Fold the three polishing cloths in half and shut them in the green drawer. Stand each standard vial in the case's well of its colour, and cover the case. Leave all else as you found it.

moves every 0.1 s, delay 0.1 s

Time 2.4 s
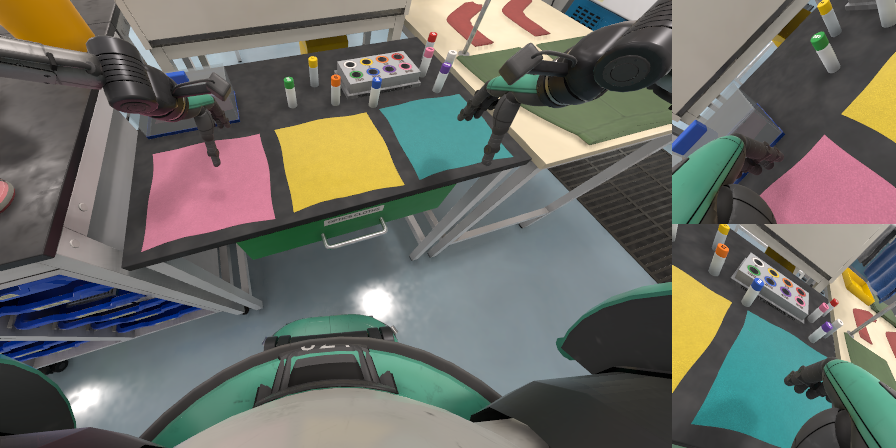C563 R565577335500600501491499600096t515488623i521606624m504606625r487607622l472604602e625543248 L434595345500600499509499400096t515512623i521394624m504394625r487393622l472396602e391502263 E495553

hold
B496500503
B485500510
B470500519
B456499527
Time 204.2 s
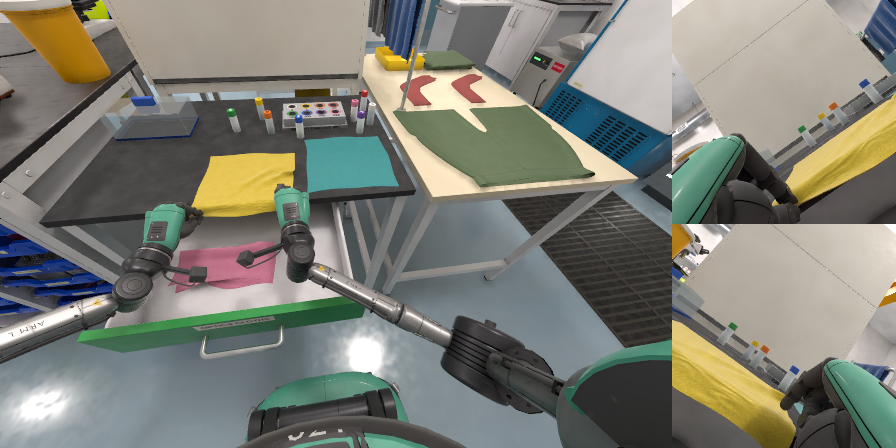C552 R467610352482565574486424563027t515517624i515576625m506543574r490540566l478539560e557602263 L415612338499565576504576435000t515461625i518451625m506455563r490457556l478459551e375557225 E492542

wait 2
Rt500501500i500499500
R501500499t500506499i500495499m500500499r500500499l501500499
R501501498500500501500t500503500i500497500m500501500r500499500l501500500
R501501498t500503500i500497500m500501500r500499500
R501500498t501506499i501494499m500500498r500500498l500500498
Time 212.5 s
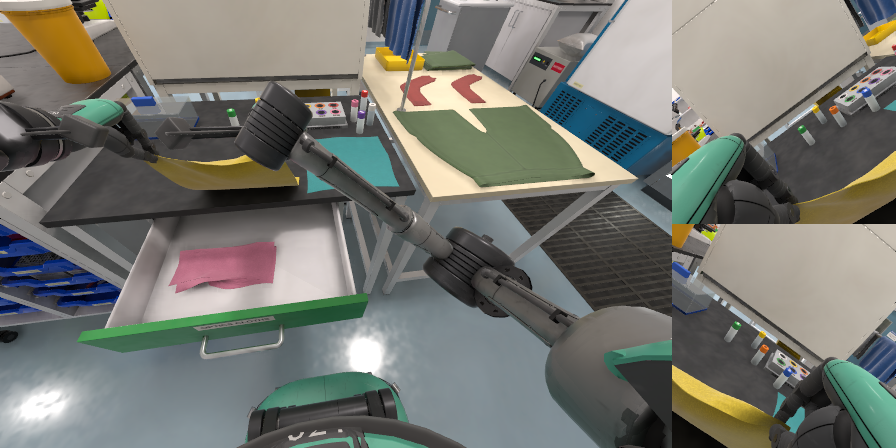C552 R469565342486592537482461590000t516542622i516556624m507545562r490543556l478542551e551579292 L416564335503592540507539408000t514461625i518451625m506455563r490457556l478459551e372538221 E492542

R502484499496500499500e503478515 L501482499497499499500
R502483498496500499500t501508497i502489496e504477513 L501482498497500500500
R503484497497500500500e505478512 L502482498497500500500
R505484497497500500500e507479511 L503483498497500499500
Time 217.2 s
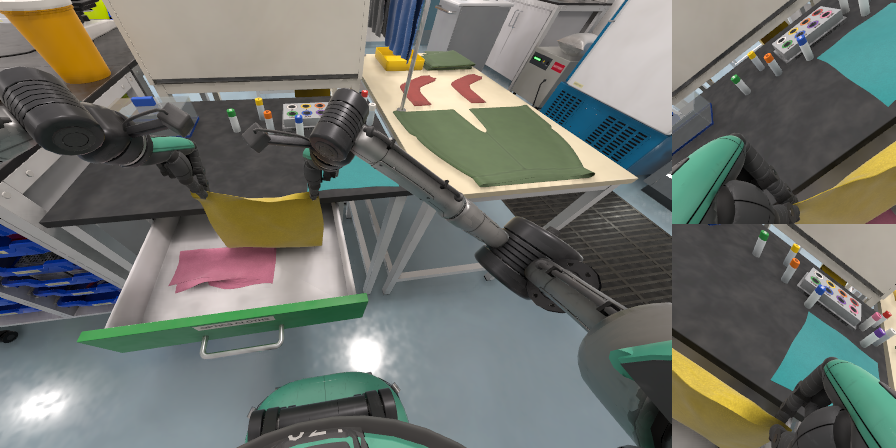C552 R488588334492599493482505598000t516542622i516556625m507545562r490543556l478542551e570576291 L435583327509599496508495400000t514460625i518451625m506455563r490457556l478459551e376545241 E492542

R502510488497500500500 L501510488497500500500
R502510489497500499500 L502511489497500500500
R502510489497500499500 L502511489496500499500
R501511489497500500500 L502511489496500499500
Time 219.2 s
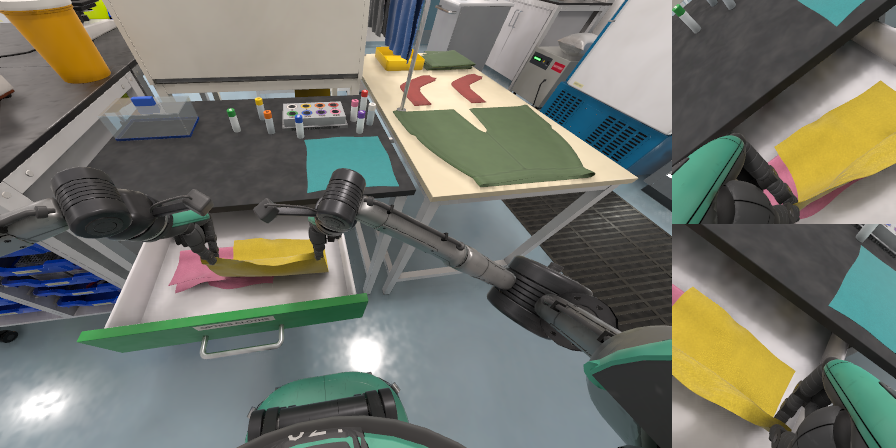C552 R491611312495596472482527595000t516542622i516556625m507545562r490543556l478542551e576586280 L438606305512596474508473404000t514460625i518451625m506455563r490457556l478459551e374548232 E492542

R501505496499500500500 L500506495
L500503497499500500500
R500501499
hold
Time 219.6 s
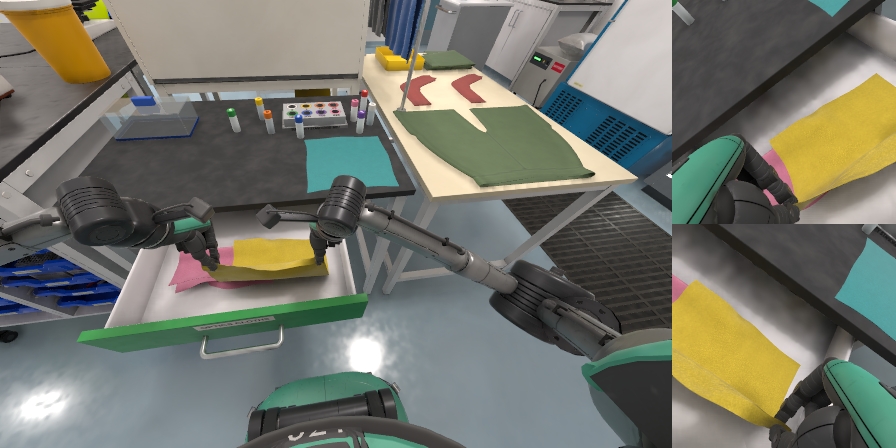C552 R491612311495596471482527594000t516542622i516556625m507545562r490543556l478542551e577587279 L438608303513595473508472404000t514460625i518451625m506455563r490457556l478459551e374548232 E492542

hold
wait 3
R500500502 L500500502501500500500
R499500504501500500500 L500500505
R499500507 L500500508502500500500
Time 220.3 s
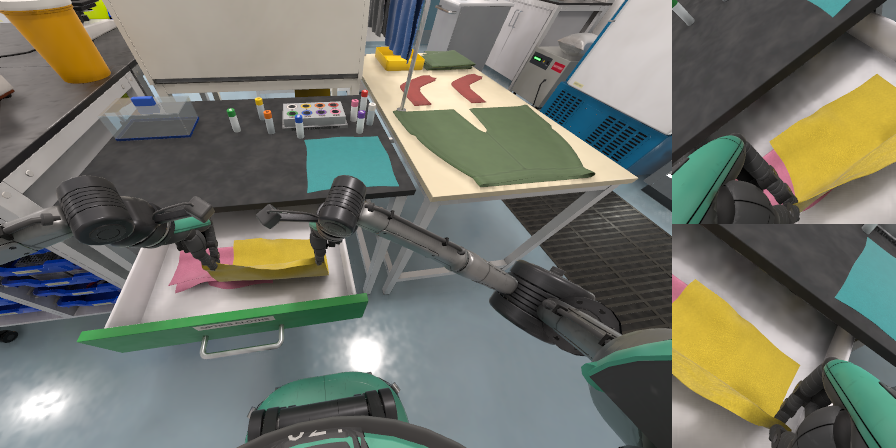C552 R491613312495596472482527595000t516542622i516556625m507545562r490543556l478542551e577587280 L438608305513596474508473404000t514460625i518451625m506455563r490457556l478459551e374548232 E492542

R498501508502500500500 L499500511
R498502510502500500500 L499501513502500501500e501500507
R498503511503500500500 L498502514503500501500
R499503511503500501500 L498503514504500501500
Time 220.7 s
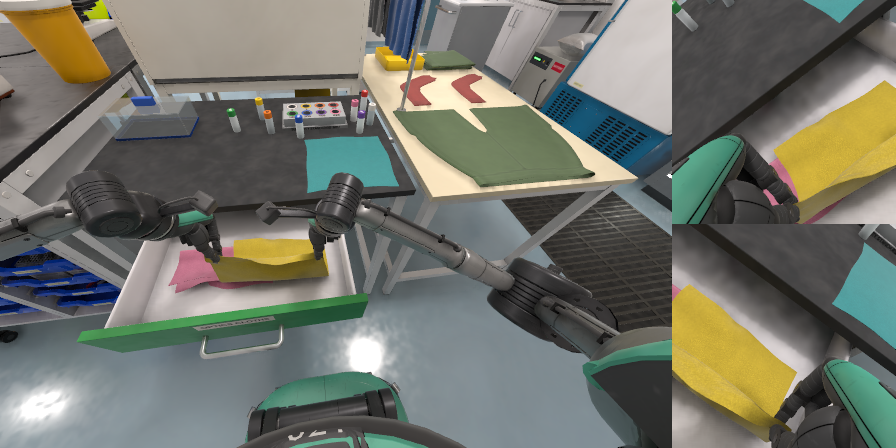C552 R490614316495597475482524596000t516542622i516556625m507545562r490543556l478542551e576586280 L437609310512597477508476403000t514460625i518451625m506455563r490457556l478459551e375548235 E492542

R499504511503500501500 L499503514503500500500
R499504511503500500500 L499503514503500500500
R498504510504500500500 L498504514504500500500
R498505510504500501500 L498505513505500501500
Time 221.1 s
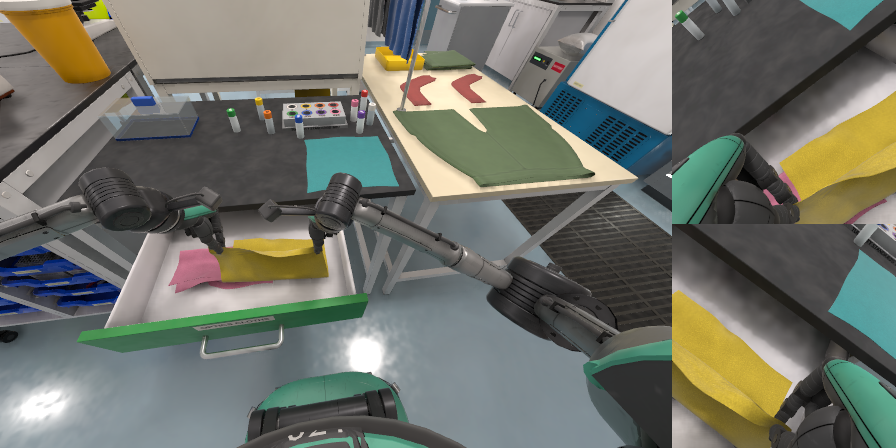C552 R490615321495598480482519596000t516542622i516556625m507545562r490543556l478542551e576586281 L437611316511598482508481402000t514460625i518451625m506455563r490457556l478459551e376550237 E492542

R499506510505500501500 L499506512505500501500
R499506509505500501500 L499507511505500501500
R499507509505500501500 L499507511505500500500
R499508509504500500500 L498507512504500500500
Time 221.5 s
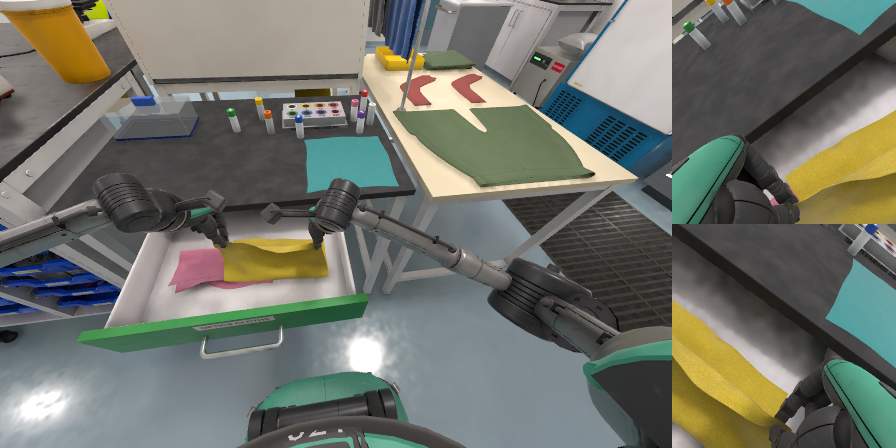C552 R489618325493599485482513597000t516542622i516556625m507545562r490543556l478542551e576587280 L436613321510599488508487401000t514460625i518451625m506455563r490457556l478459551e376552238 E492542

R499509508504500500500 L499508512504500501500
R499508508505500501500 L499509511505500501500
R500509508505500501500 L499509510505500500500
R499509507505500501500 L499509509505500500500
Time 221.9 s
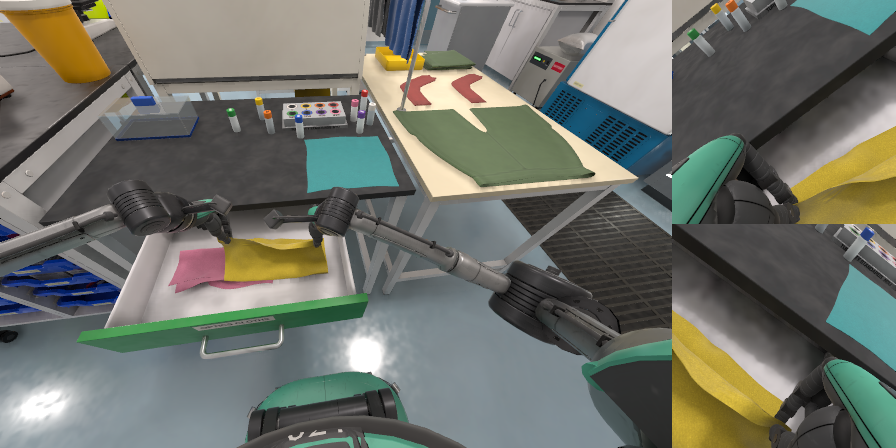C552 R489622329493599492481507598000t516542622i516556625m507545562r490543556l478542551e577587279 L436617326510599494508493401000t514461625i518451625m506455563r490457556l478459551e378554240 E492542

R499509507505500501500 L499510510505500501500
R499509507505500501500 L499511510505500501500
R499509506505500501500 L498511510505500501500
R499510506505500501500 L499510509505500500500
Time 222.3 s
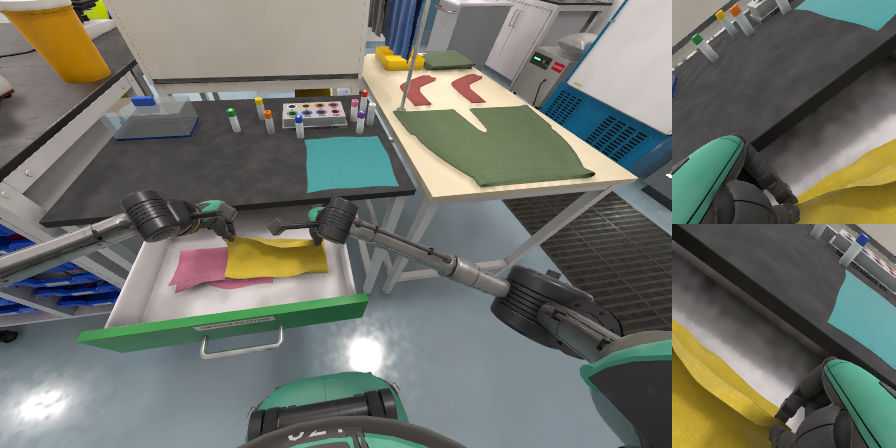C552 R488626332492600498481500598000t516542622i516556625m507545562r490543556l478542551e577588278 L435621330509600501508500400000t514461625i518451625m506455563r490457556l478459551e379557241 E492542

R499510505505500500500e501500499 L499511508505500500500
R499510505505500500500 L499512508505500501500
R499510505505500501500 L499512507505500501500
R499512504505500501500 L499513506505500501500
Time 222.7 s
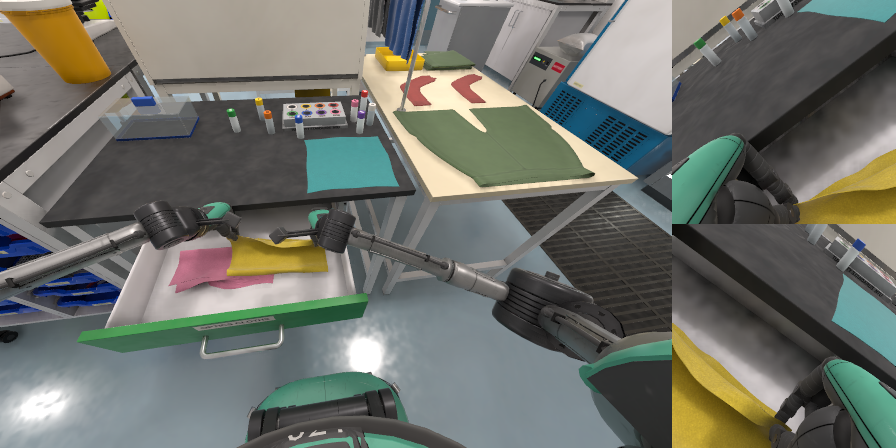C552 R488631335491599506481492598000t516542622i516556625m507545562r490543556l478542551e577589277 L435627334508599508508508401000t514461625i518451625m506455563r490457556l478459551e380560241 E492542

R500511504505500501500 L500512506506499501500
R500510503505500501500 L499513505506499501500e502505501
R500509502505500501500 L499511504506500500500
R500507501505500501500 L500509502504500500500
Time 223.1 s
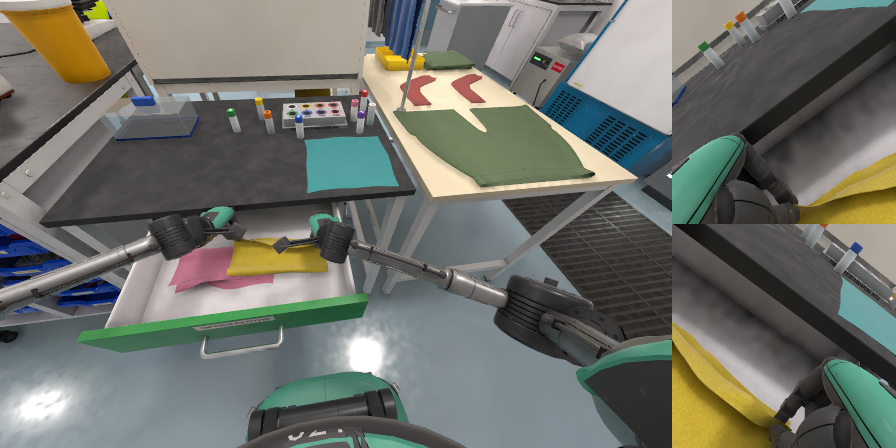C552 R487634336490599512481486597000t516542622i516556625m507545562r490543556l478542551e578591275 L434631337507599516508515401000t514461625i518451625m506455563r490457556l478459551e381562242 E492542

R500504500 L500507501503500500500
R500502500502500500500
R500501500 L500501500
hold
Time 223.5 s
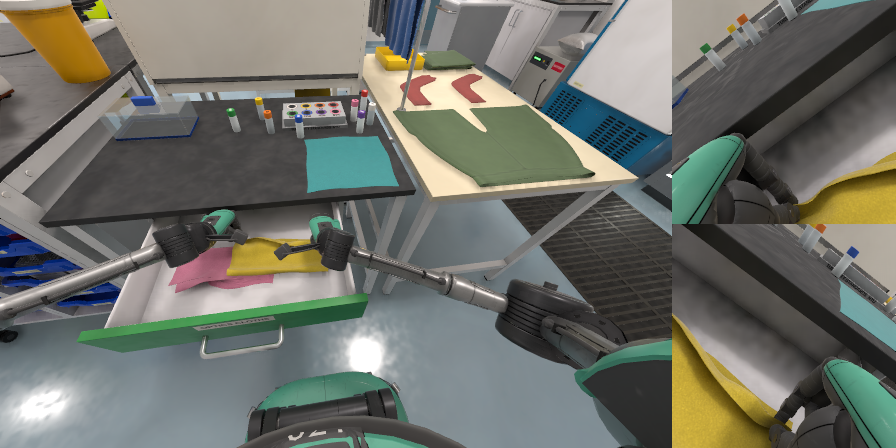C552 R487636336489598516481482597000t516542622i516556625m507545562r490543556l478542551e578591274 L434633337507598518508518402000t514461625i518451625m506455563r490457556l478459551e381563241 E492542

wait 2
Rt500506498i501491497m500500501r500500501
Rt500497500i500500499m500498503r500499502l500500502
Rt499486502i499510501m500498509r500499505l501497505
Rt499483502i499513501m500499506r500498506l501498505
Rt499485502i499512501m500500504r500499504l500499503
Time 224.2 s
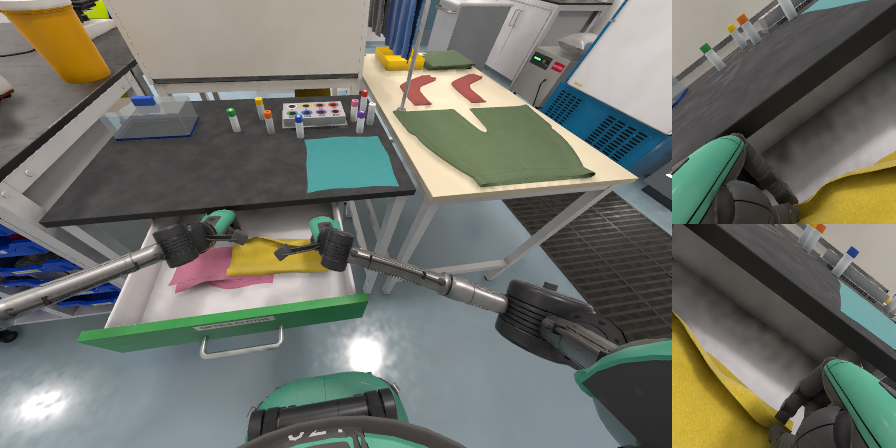C552 R487636336489598516481482597002t515535623i516560625m507543568r490542559l479540554e578591274 L434634337507598518508518402000t514461625i518451625m506455563r490457556l478459551e381563241 E492542

Rt500493500m500500502l500500502
Rt500498500r500500502l500500502
Rm500500502
Rm500500502r500500502l500500502
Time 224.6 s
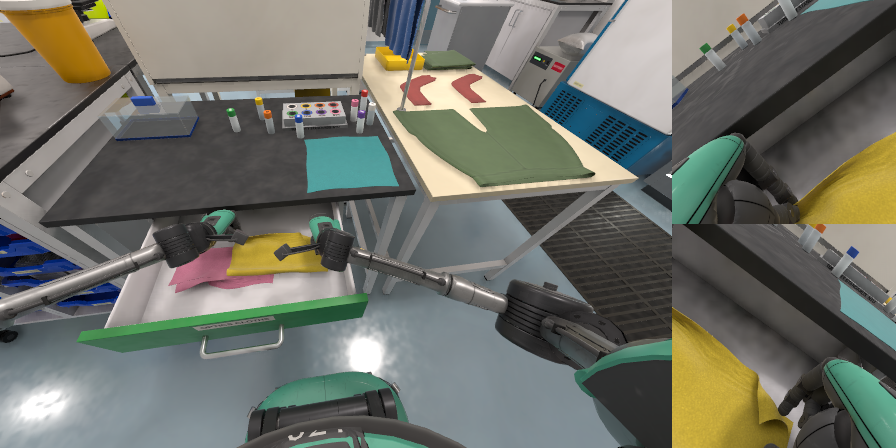C552 R487636336489598516481482597017t515524624i515570625m507543573r490541565l478539559e578591274 L434633337507598518508518402000t514461625i518451625m506455563r490457556l478459551e381563241 E492542

Rm500500502r500500502
Rm499500502
Rr500499501l501500501
Rr500499501
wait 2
R500500501
R500499502
R499499504501500500500
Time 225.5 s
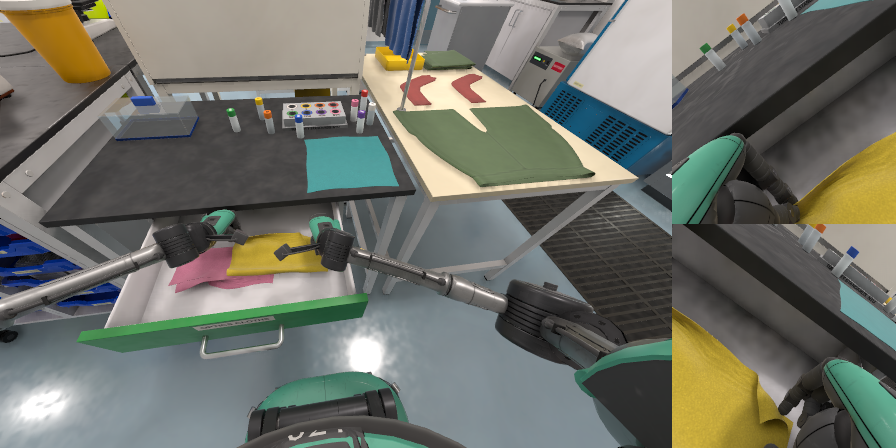C552 R487636337489598516481482597017t515524624i515570625m506543574r490540566l479539560e578591274 L434633337507598518508518402000t514461625i518451625m506455563r490457556l478459551e381563241 E492542

R499499505502500500500
R499500505502500500500
R499499505502500501500
R499499505503500501500
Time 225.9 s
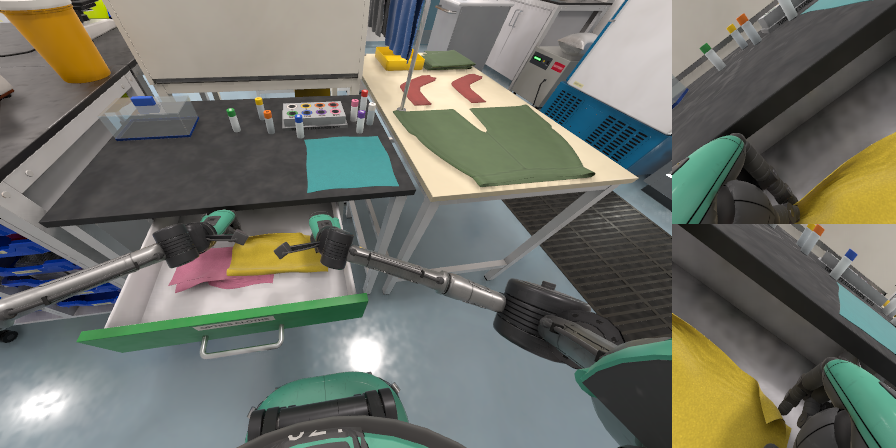C552 R487636339489598518481480596017t515524624i515570625m506543574r490540566l479539560e577591274 L434634337507598518508518402000t514461625i518451625m506455563r490457556l478459551e381563241 E492542

R499499505
R499500505502500500500
R499499506502500500500
R499499506502500500500
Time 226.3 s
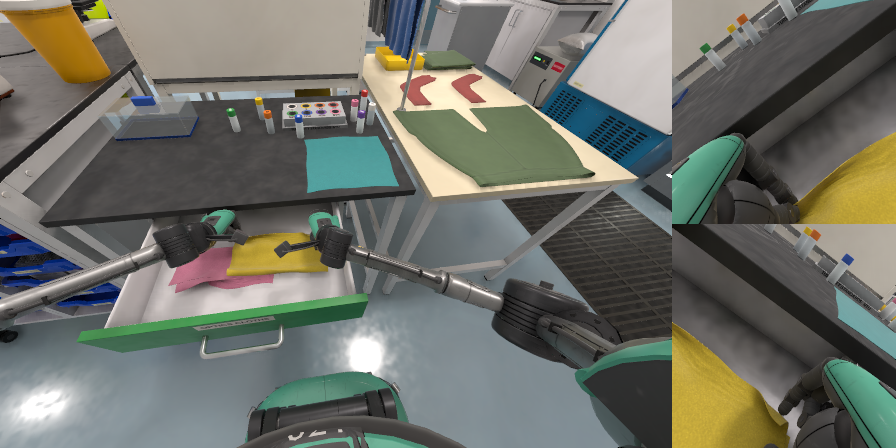C552 R487635341489597522482477595017t515524624i515570625m506543574r490540566l479539560e576591274 L434634337507598518508518402000t514461625i518451625m506455563r490457556l478459551e381563241 E492542

R499499506502500501500
R499500505503500501500
R500500505
R499500505502500500500
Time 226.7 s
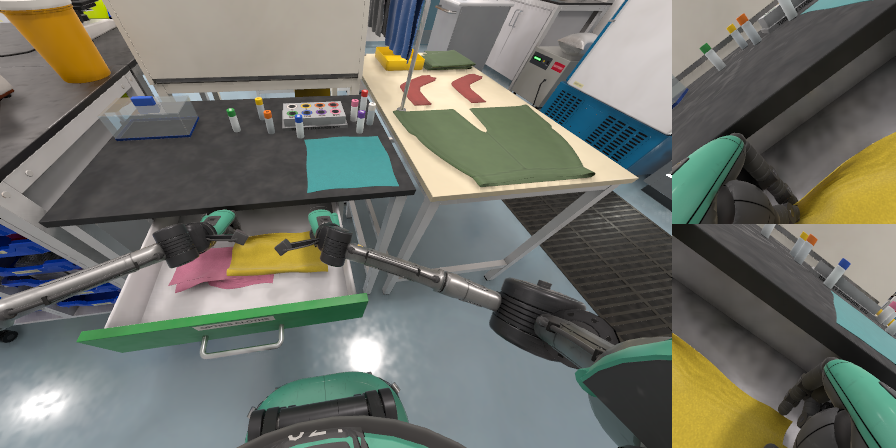C552 R486635344488596525482474595017t515524624i515570625m506543574r490540566l479539560e576591274 L434633337507598518508518402000t514461625i518451625m506455563r490457556l478459551e381563241 E492542

R499499505502500500500
R499499504502500500500
hold
hold
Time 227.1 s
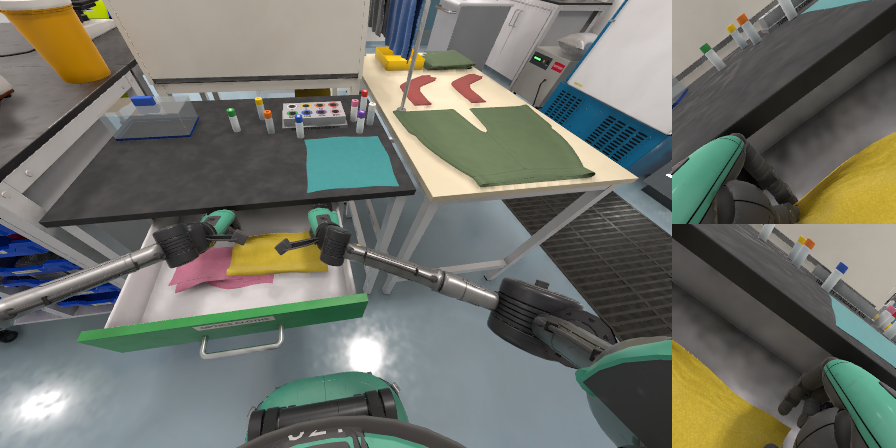C552 R486635346488596527482471594017t515524624i515570625m506543574r490540566l479539560e575591275 L434634337507598518508518402000t514461625i518451625m506455563r490457556l478459551e381563241 E492542

hold
Lt502483493
Lt502490496i501507497m500501503r500501502l500501501
Lt501503498i498490501m500502507r500501504l501502505
Lt501510499i497480502m500501507r500502508l501503506
Lt501511499i496476502m500500506l501501507
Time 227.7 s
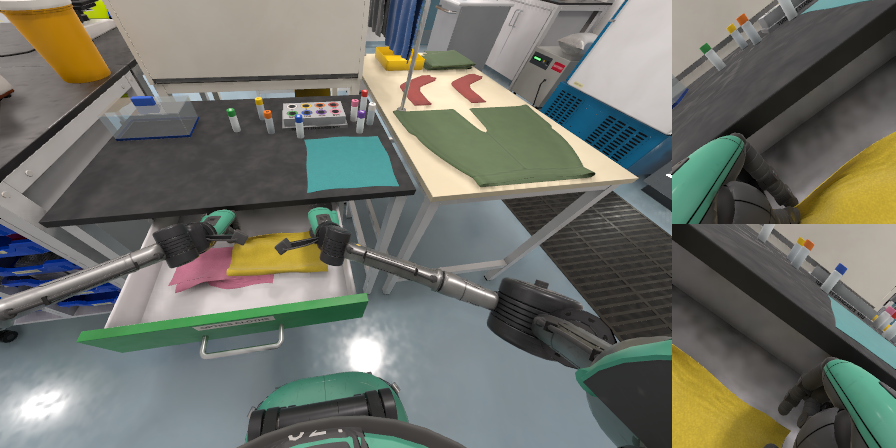C552 R486635346488596527482471594017t515524624i515570625m506543574r490540566l479539560e575592275 L434633337507598518508518402003t515467624i516441627m506457570r490459562l479461556e381563241 E492542

Li498484499m500500506r500500504
Lt500504500i500496498m500500502r500500502
Li500502499m500500502r500500502l500500501
hold
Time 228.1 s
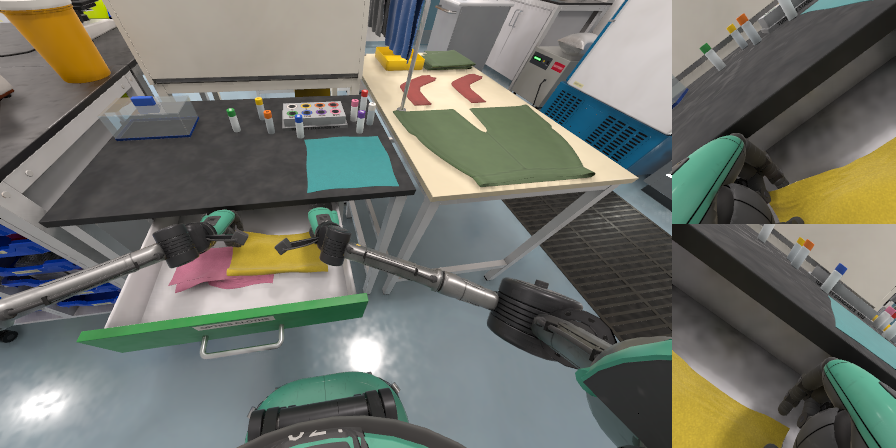C552 R486635346488596527482471594017t515524624i515570625m506543574r490540566l479539560e575592275 L434633337507598518508518402013t515473624i515433625m506457574r490459566l479461560e381563241 E492542

hold
R500496497 L500495498t500503500i500498500
R500491494e504497501 L500490496501500501500
R501485490e506496501 L501484494502500501500t500502500
R501480488501500501500e507496500 L501481492502500500500i500499500
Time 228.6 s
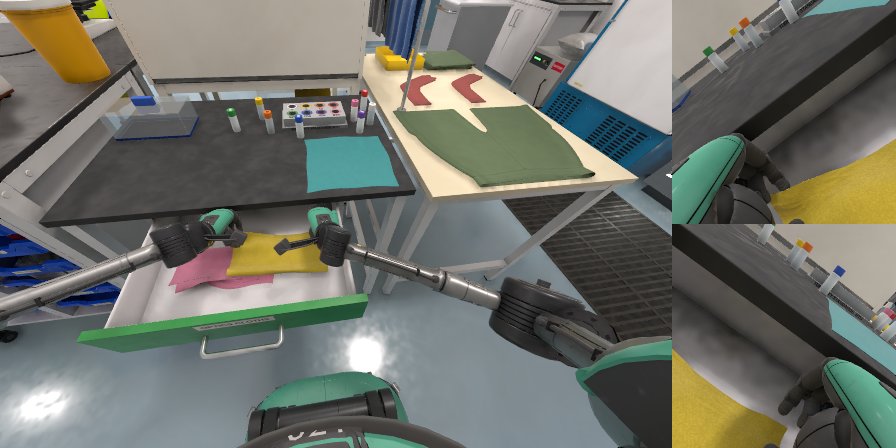C552 R486631343488596527482471594017t515524624i515570625m506543574r490540566l479539560e577591275 L434629335506598520508519402017t515476624i515431625m506456574r490459566l479461560e380562240 E492542

R503476490e508497500 L501476492503500500500
R504472492501500500500t500496500i500503500e507496502 L502473493504500501500t500503500i500497500
R505470494502500500500t500491500i500509500e507495503 L504472494504500501500t500509500i500491500
R505470495502500500500t500486500i499514500e507493503 L505472496504500501500t500514500i500486500
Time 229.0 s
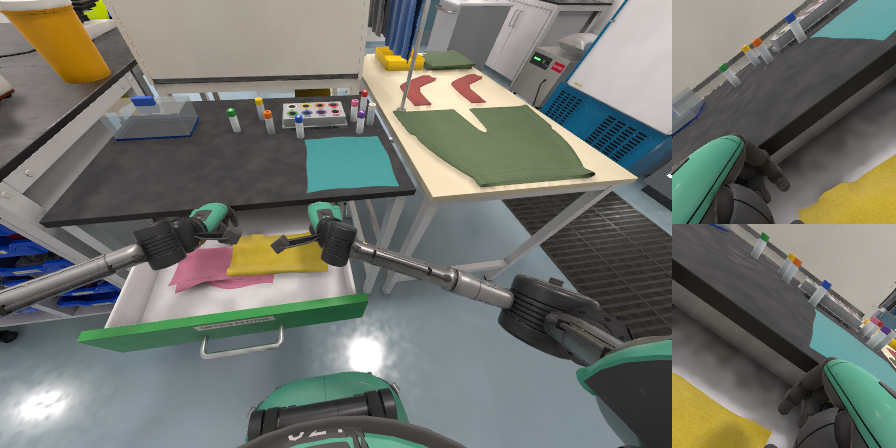C552 R488619340487595529482469593025t515519624i515575625m506543574r490540566l479539560e580589275 L436618333505597525508525403025t515481624i515426625m506456574r490459566l479461560e378558236 E492542

R506471497502500500500t500483500i499517500e507493503 L507473496504500500500t500517500i500483500
R508471497503500500500t500485500i500515500e508493503 L508473496504500500500t500516500i500485500
R509471497503500501500t500490500e509493503 L510474496504500501500i500490500
R511472497503500501500 L512474496505500501500
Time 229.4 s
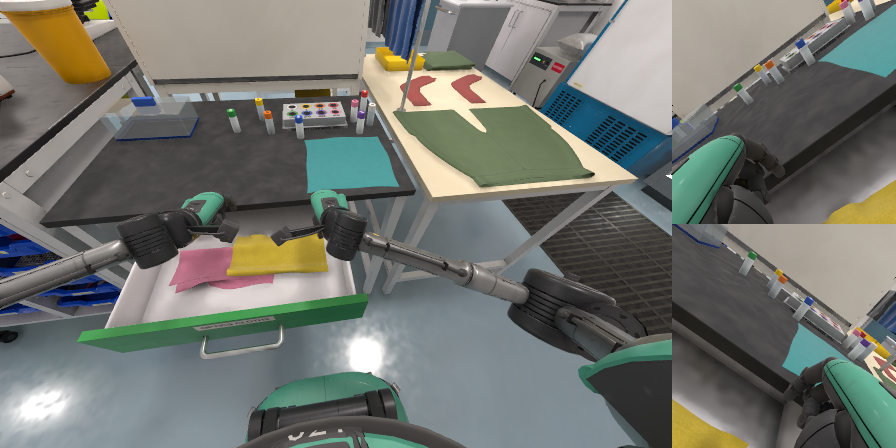C552 R491607338486593533483465592050t515502624i515592625m506543574r490540566l479539560e584586277 L439607331504595531507531405051t515498624i515408626m506456574r490459566l479461560e377555235 E492542

R517477498503500500500i500501500 L517479497506500501500
R522483498504500500500 L522485499506500500500
R526488501 L527491501505500500500
R529493504503500500500 L528494503504500500500
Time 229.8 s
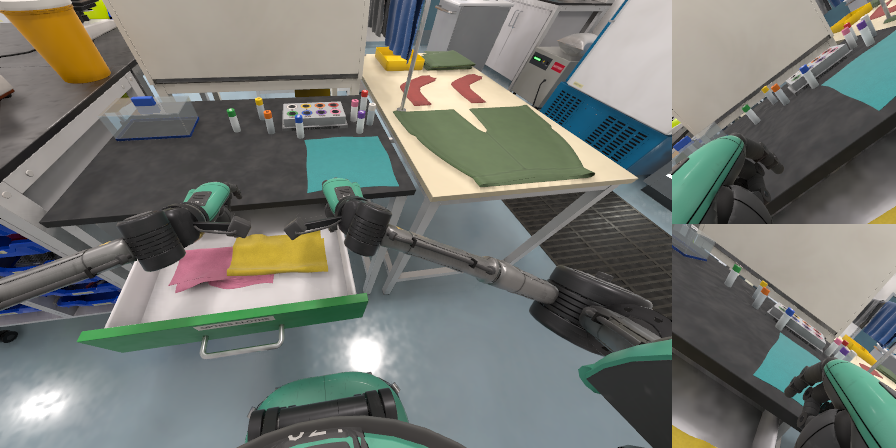C552 R500600339486592537483461590052t515501624i515593625m506543574r490540566l479539560e592582274 L449601332504592538507538408052t515499624i515408626m506456574r490459566l479461560e378558239 E492542

R530495506503500500500 L528496504503500501500
R530497505502500501500e528482488 L527496505503500501500
R529497506502500501500e527480488 L528496506
R529498507502500500500 L528497507503500500500
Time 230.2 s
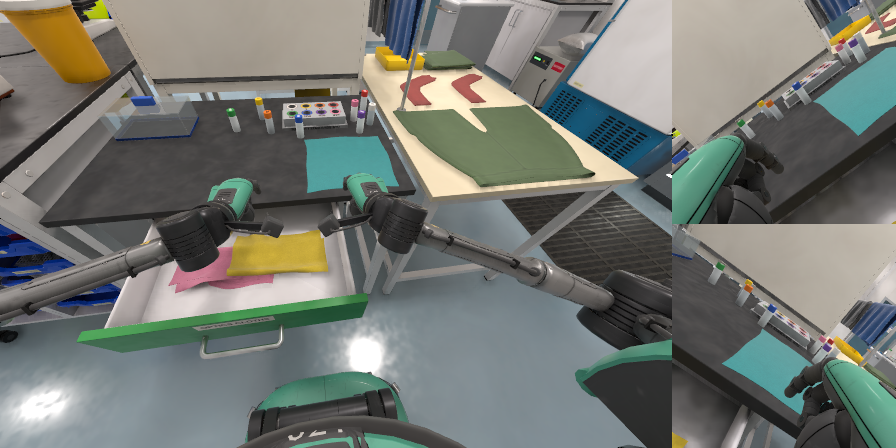C552 R513599341485590541483457589052t515501624i515593625m506543574r490540566l479539560e603576269 L460599334503591542507541409052t515499624i515408626m506456574r490459566l479461560e385564247 E492542

R530498508502500500500 L528498508503500500500e518510522
R529499509502500500500 L527499508503500500500
R529498510503500500500 L527498509503500500500
R529499510 L527499509503500500500
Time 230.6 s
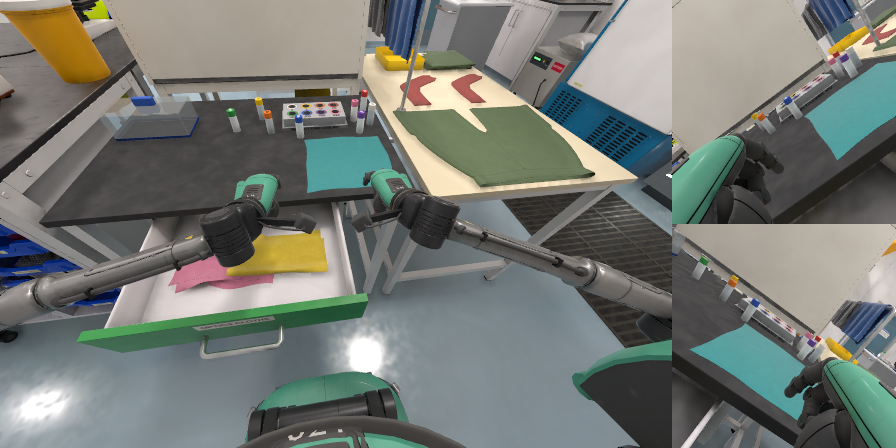C552 R525598345485589544483454587052t515501624i515593625m506543574r490540566l479539560e612568264 L471599338503589546507545411052t515499624i515408626m506456574r490459566l479461560e393569256 E492542

R528500511502500501500 L526500510
R527503513 L525502512501500501500
R526506515 L523505515
R524508516 L521508516501500500500e520504515
